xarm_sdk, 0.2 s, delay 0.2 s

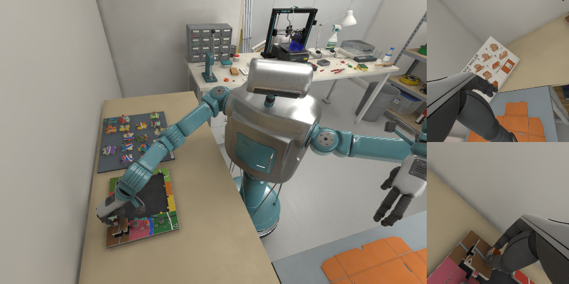R 754 -230 859, 1 1 -100, 79 -62 1, 2, tips 15 35 125, 16 58 126, 7 45 65. L 360 421 1127, 0 0 -100, -100 0 0, 96, tips 15 12 123, 21 -106 124, 4 -106 125. Base. Camera 863 223 1578, -62 -40 -68, -58 81 5
right.set_servo_cartesian([753.8, -229.9, 859.5, 179.5, -0.8, 52.0])
right.set_gripper_position(15)
right.move_thumb(14.9, 34.9, 124.8)
right.move_index(15.7, 58.3, 125.7)
right.move_middle(6.7, 44.7, 64.6)
left.set_servo_cartesian([360.0, 421.3, 1126.7, 180.0, 0.0, -90.0])
left.set_gripper_position(850)
left.move_thumb(15.1, 12.0, 123.1)
left.move_index(21.2, -105.7, 124.2)
left.move_middle(4.1, -106.2, 125.3)
base.move(0.0, 0.0, 0.0)

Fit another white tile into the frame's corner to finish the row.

right.set_servo_cartesian([753.8, -229.9, 845.5, 179.4, -1.0, 52.1])
right.set_gripper_position(0)
right.move_thumb(15.3, 42.9, 122.7)
right.move_index(16.7, 50.9, 123.5)
right.move_middle(6.7, 44.7, 64.4)
base.move(-0.1, 0.0, 0.0)
